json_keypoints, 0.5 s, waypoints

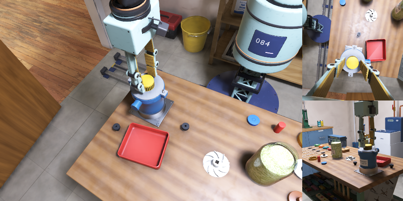R 632 -296 988, -1 0 -100, 100 0 -1, 64. Camera 955 -18 1481, -43 -36 -83, -51 85 -11
{"arm": {"points": [632.2, -296.3, 1107.8, 589.4, -296.0, 988.0, 673.6, -295.6, 987.5]}}

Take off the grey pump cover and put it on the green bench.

{"arm": {"points": [631.6, -295.2, 1098.9, 609.3, -295.7, 978.9, 653.5, -295.3, 978.9]}}
